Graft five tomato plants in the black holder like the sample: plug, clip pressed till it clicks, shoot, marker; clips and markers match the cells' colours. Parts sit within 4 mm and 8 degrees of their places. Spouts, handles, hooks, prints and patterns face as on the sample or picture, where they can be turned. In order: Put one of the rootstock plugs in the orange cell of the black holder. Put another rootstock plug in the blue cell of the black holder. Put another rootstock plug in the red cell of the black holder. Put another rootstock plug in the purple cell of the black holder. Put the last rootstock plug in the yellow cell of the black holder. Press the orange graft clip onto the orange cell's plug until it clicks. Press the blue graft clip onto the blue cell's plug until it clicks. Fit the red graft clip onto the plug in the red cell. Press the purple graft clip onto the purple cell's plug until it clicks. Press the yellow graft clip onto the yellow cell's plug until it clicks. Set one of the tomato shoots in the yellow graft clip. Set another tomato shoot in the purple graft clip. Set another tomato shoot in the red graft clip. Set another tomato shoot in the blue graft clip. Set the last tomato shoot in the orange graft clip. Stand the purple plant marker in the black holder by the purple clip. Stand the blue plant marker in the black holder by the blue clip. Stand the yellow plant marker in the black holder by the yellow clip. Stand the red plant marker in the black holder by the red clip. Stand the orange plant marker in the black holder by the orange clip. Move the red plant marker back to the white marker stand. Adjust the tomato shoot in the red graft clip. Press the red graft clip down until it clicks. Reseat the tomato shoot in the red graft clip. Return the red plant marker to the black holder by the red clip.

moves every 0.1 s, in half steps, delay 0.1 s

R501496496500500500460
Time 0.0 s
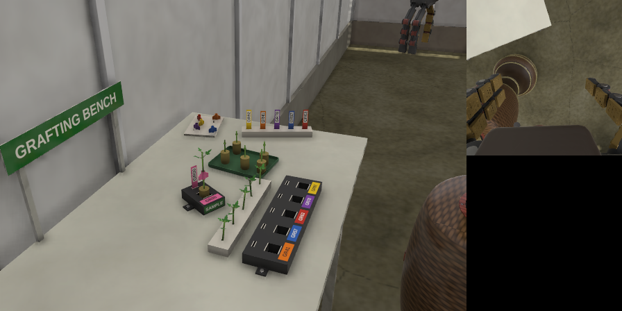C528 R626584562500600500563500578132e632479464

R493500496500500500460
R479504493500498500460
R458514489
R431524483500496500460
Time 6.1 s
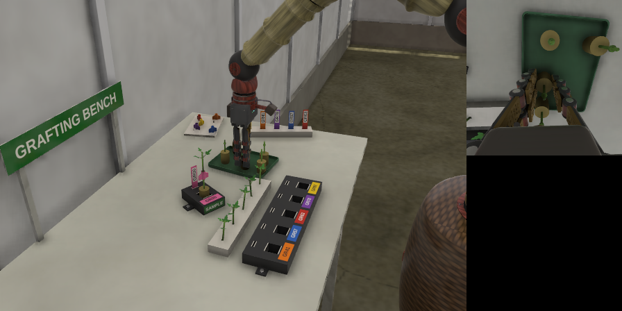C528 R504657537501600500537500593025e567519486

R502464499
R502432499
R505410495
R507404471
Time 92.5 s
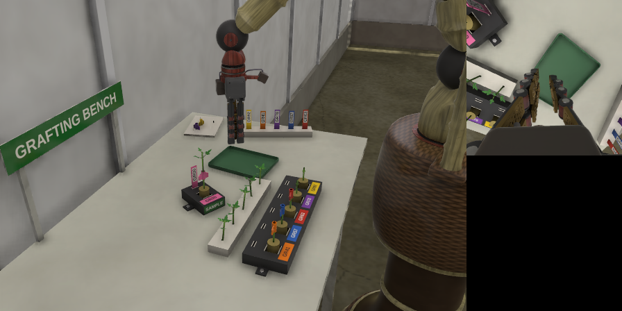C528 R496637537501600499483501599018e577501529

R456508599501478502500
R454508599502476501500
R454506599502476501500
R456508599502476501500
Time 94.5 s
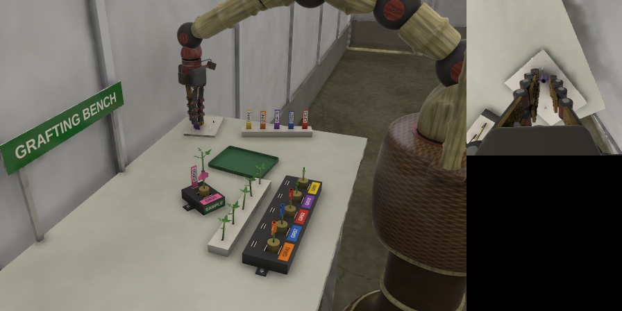C528 R462653604500600499433500574018e551541565

hold
hold
R506494500
hold
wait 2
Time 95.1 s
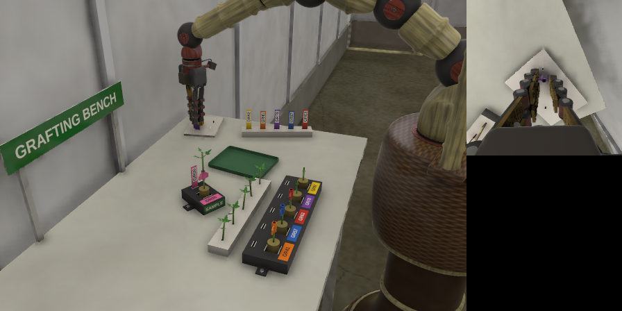C528 R463653604500600500433500574018e552540565

R501504498500486500500
R501512496500474500500
R503516495500480500500
R503514497
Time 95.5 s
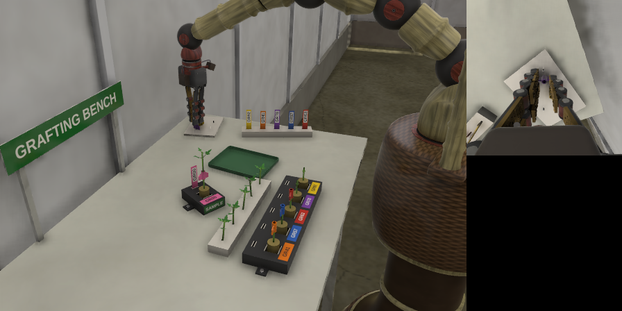C528 R462654604500600499429501570018e551542565

R504506499501498502500
hold
hold
R504498501500500500489
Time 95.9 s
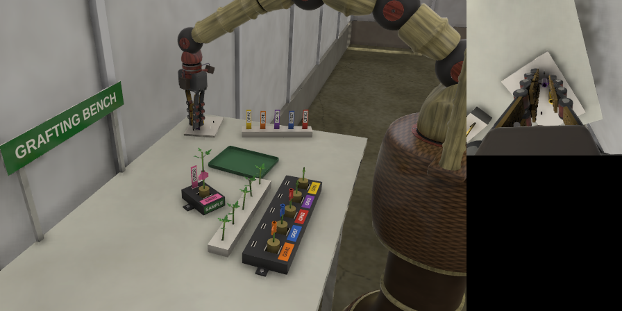C528 R462656604500600500424500565018e551542564

hold
hold
hold
hold
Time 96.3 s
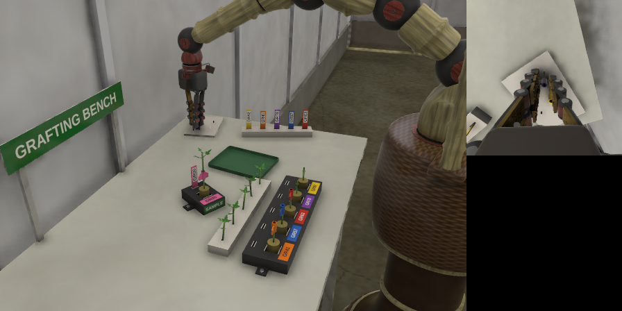C528 R462656604500600500424500565016e551542565

R504498499
hold
hold
hold
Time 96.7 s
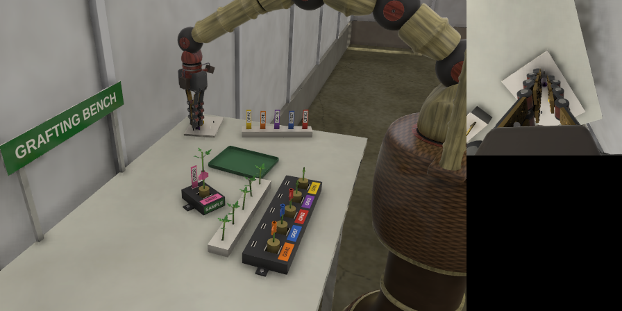C528 R462656604500600500424500565009e551542564

hold
R504486499
R505472497500502500500
R515450479500508500500
R530440457500514500500
R545446430500520500500
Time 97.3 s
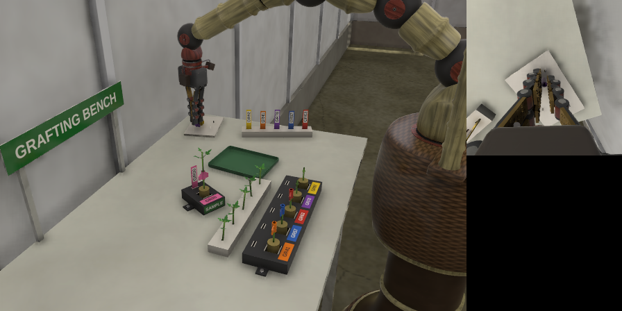C528 R463652602500600500426500567009e552538563

R555464413500524500500
R560478407500528500500
R558480408499528498500
R558480408498528499500
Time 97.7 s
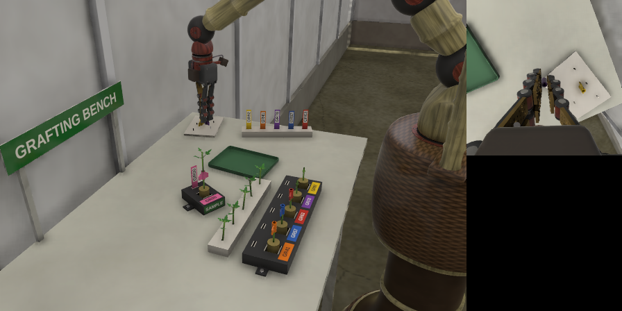C528 R474644586499600501438499578009e561522554

R560480407498528499500
R560480407498530499500
R559478405499528498500
R559480405499528498500
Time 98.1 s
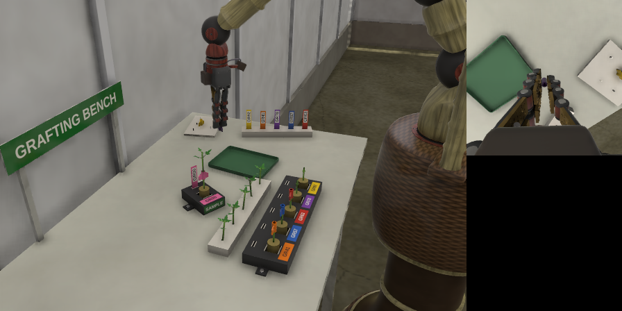C528 R485641567500600500455500589009e570510543

R560480407498528499500
R560480407498528499500
R558478408498528501500
R560478407498528499500
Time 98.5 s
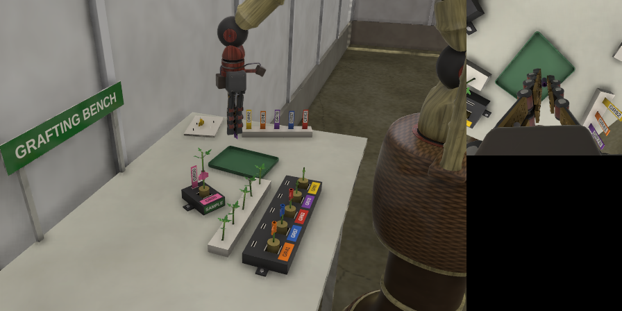C528 R496638550500600500472500596009e579501534

R560480407498530499500
R559480405499530498500
R557480406499528498500
R558480408498528499500
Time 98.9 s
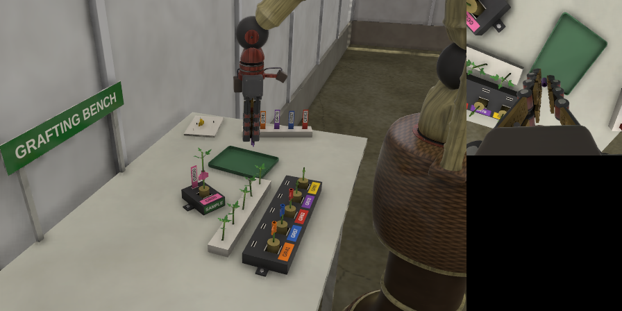C528 R510633528500600501495499600009e589494525

R560480407498528499500
R560480407498528499500
R557480406498528499500
R557482410498528501500
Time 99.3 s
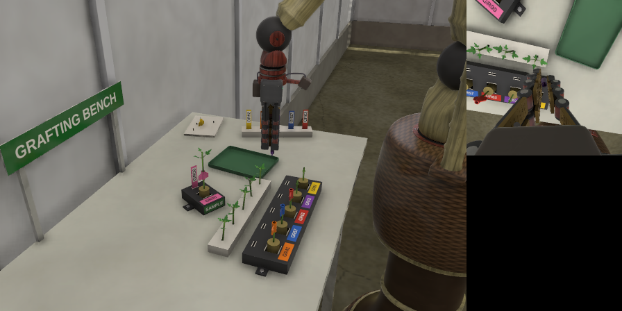C528 R520630511500600501512499599009e599489518

R554488415498526501500
R545504430498520499500
R533520446498516499500
R516530469
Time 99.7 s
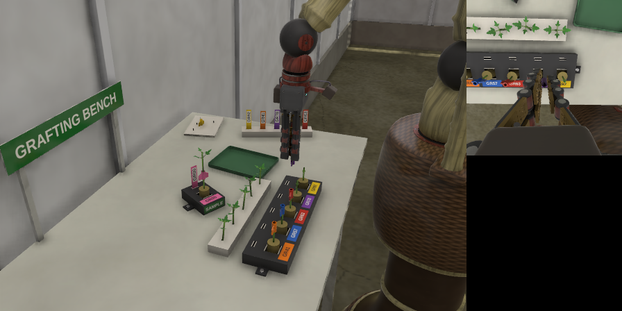C528 R533629492499600501532500595009e607487512

R507528488
R504516499
hold
hold
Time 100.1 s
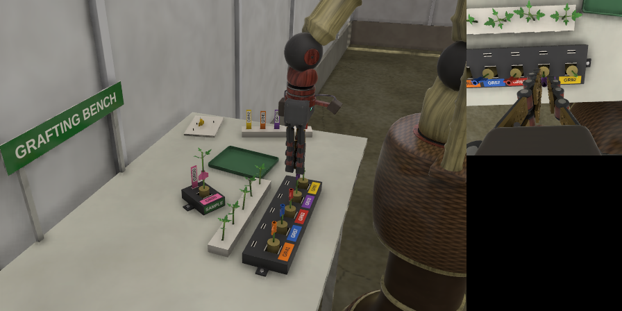C528 R534635487500600500536500593009e604489510

hold
R502502499
R501508498
R501512498
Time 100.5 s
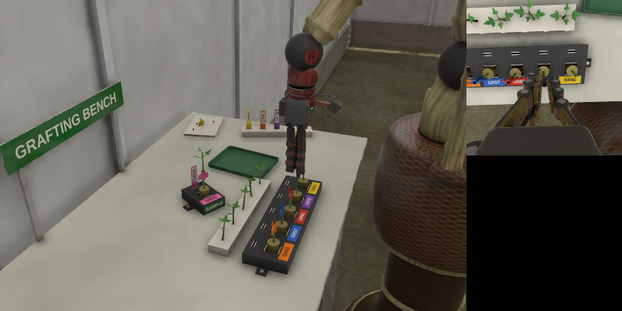C528 R535635487500600500536500593009e604489510

R502510499
R502512501
R504512501
R504516501
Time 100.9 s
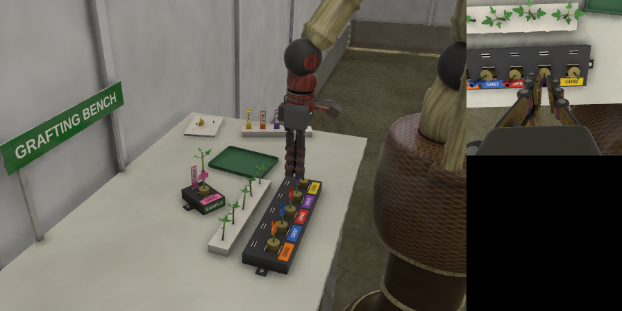C528 R534638487500600500536500593009e602490510

R502518499
R504524501
R504530501
R504532501
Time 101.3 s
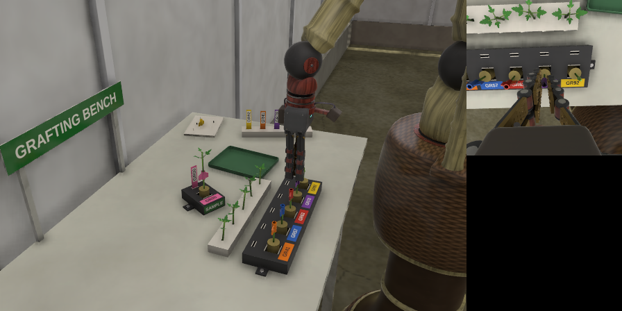C528 R534639487499600500536501593009e600491509

hold
hold
R505520503
R505508503
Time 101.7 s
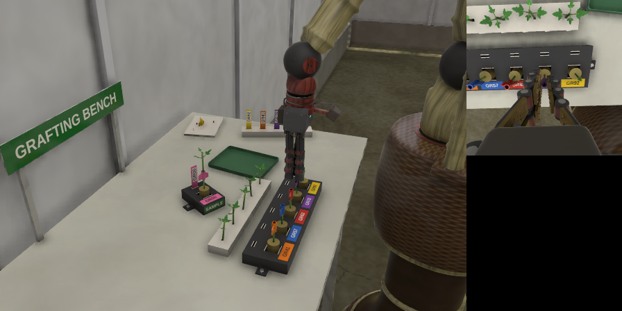C528 R534639487500600500536500593009e600492509

R505496503
R507484502
R507482502
hold
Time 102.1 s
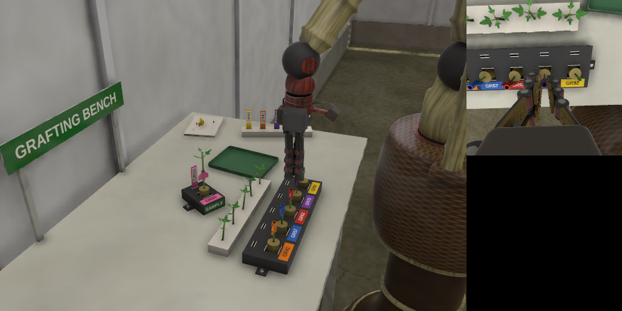C528 R534638487501600500536500593009e601491509

hold
hold
hold
hold
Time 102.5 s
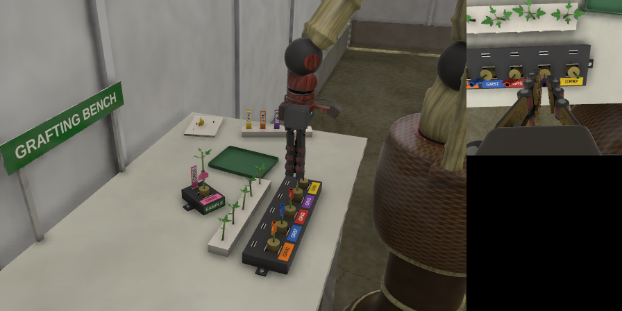C528 R534637487500600500536500593009e602490510

hold
R502498501
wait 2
R502496499
hold
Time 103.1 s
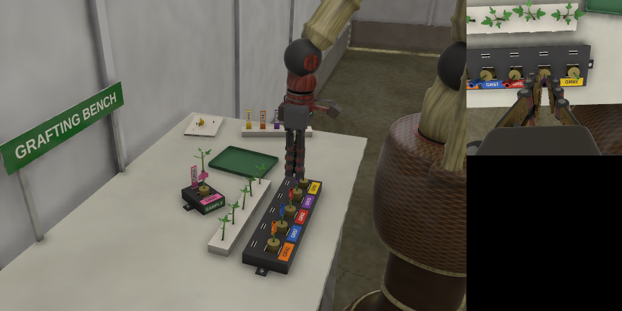C528 R534637487500600500536500593009e602490510

R502500499
R504506501
R504508501500500500509
hold
R502498499
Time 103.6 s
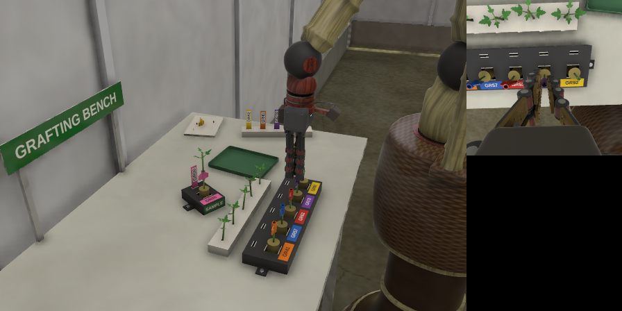C528 R534639487500600500536500593009e601491509

hold
hold
hold
hold
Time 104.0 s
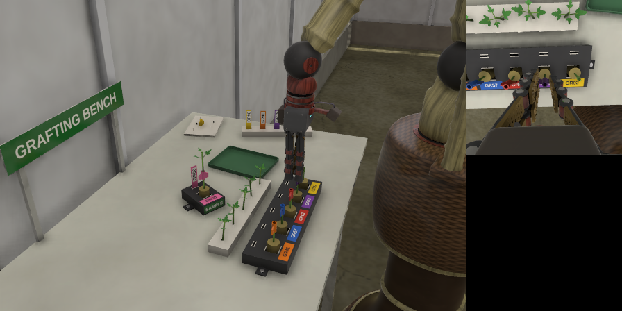C528 R534639487500600500536500593018e601491509

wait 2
R502484501
R500470506
R489458528500502500500
R475460554500504500500
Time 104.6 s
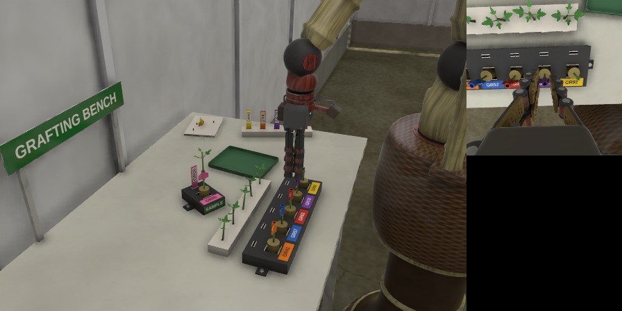C528 R534637487500600500536500593018e603490510

R459476579500504500500
R451496594500504500500
R449508601502504499500
R449510601502504499500
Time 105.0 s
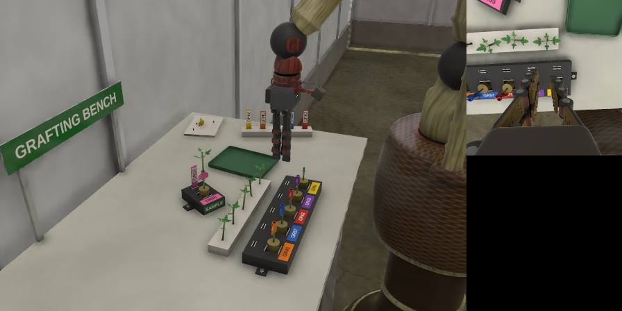C528 R526632502500600499538501592018e601489516

R451508602502504501500
R449508603502504501500
R449508603502504501500
R449510603502504501500
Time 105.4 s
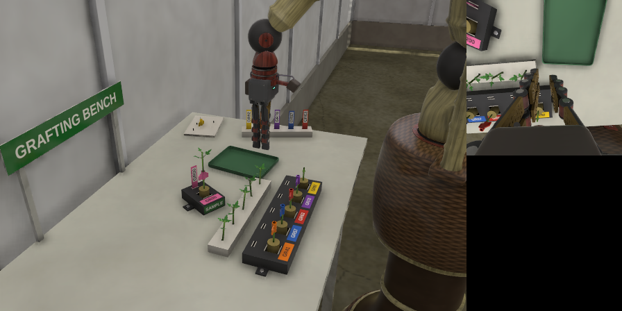C528 R515634523501600499541501591018e592493523

R447508603502504501500
R449508601502504501500
R449508601502504501500
R449508601502504501500
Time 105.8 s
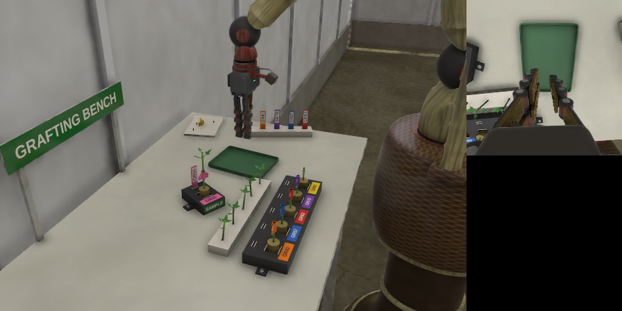C528 R503636544501600499544500590018e583499532

R449508603502504501500
R449510603502504501500
R449508603501504502500
R449508601501506502500
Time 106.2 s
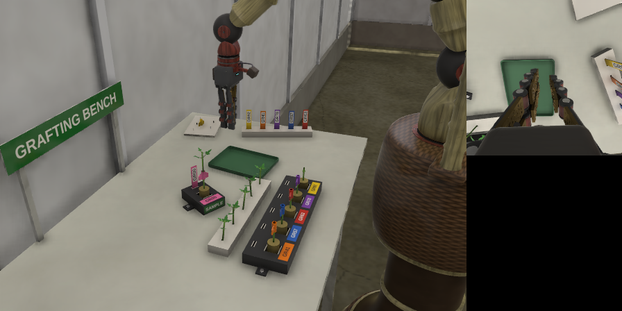C528 R492639565501600499547500589018e574506543

R447508601
R449508601502504501500
R449508601502504501500
R450508600502504501500
